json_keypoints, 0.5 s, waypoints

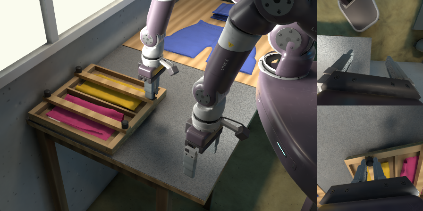R 387 -410 71, 0 -1 -100, 59 80 -1, 21. L 295 -28 143, 1 -1 -100, 68 74 0, 94. Base. Camera 482 610 849, -9 -77 -63, -99 10 2
{"right": {"points": [386.3, -408.7, 191.1, 374.6, -426.5, 71.2, 399.0, -393.4, 71.0]}, "left": {"points": [294.8, -27.7, 262.8, 334.0, 13.7, 142.8, 256.9, -70.3, 142.9]}, "base": [0.0, 0.0, 0.000]}

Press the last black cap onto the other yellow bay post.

{"right": {"points": [387.3, -409.6, 185.0, 382.0, -418.9, 65.0, 394.2, -402.5, 65.0]}, "left": {"points": [296.2, -28.9, 262.5, 335.3, 12.6, 142.5, 258.2, -71.4, 142.5]}}
